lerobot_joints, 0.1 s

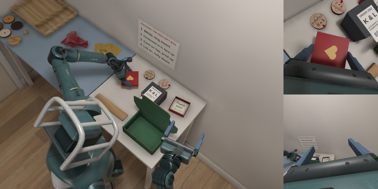R joints 66 25 -27 128 -128 71 22, 450 -25 1290, 67 74 -7, 74 -66 13, 110. L joints 64 109 -93 104 -69 33 -32, 339 549 871, 50 -13 -86, -23 -97 1, 103. Torso joints 385. Base. Camera 170 -376 2215, 14 50 -85, 97 -23 2
{"right_j1.pos": 65.9, "right_j2.pos": 25.4, "right_j3.pos": -27.2, "right_j4.pos": 128.3, "right_j5.pos": -128.5, "right_j6.pos": 71.2, "right_j7.pos": 21.8, "right_grip.pos": 100, "left_j1.pos": 63.6, "left_j2.pos": 108.9, "left_j3.pos": -92.9, "left_j4.pos": 103.8, "left_j5.pos": -69.3, "left_j6.pos": 33.1, "left_j7.pos": -31.9, "left_grip.pos": 94, "t1.pos": 384.7, "forward.pos": 0.0, "left.pos": 0.0, "turn_left.pos": 0.0}

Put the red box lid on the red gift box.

{"right_j1.pos": 66.0, "right_j2.pos": 25.4, "right_j3.pos": -27.2, "right_j4.pos": 128.3, "right_j5.pos": -128.5, "right_j6.pos": 71.2, "right_j7.pos": 21.8, "right_grip.pos": 100, "left_j1.pos": 66.3, "left_j2.pos": 106.3, "left_j3.pos": -86.3, "left_j4.pos": 102.2, "left_j5.pos": -66.3, "left_j6.pos": 42.7, "left_j7.pos": -36.5, "left_grip.pos": 91, "t1.pos": 384.6, "forward.pos": -0.1, "left.pos": -0.1, "turn_left.pos": 0.0}
